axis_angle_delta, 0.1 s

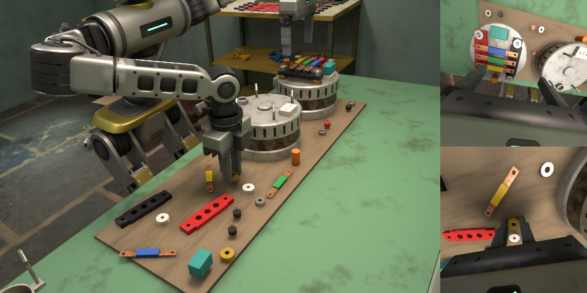R 476 -188 876, 0 1 -100, -2 100 1, 25. L 445 177 1052, 0 0 -100, 0 -100 0, 110. Base. Camera 890 -689 1338, -56 64 -52, 79 61 -10

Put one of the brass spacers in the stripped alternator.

right position: -1.1 2.0 3.4; rotation: -0.66 0.54 0.52 0.1; gripper: 1.9
left position: 0.0 0.0 0.0
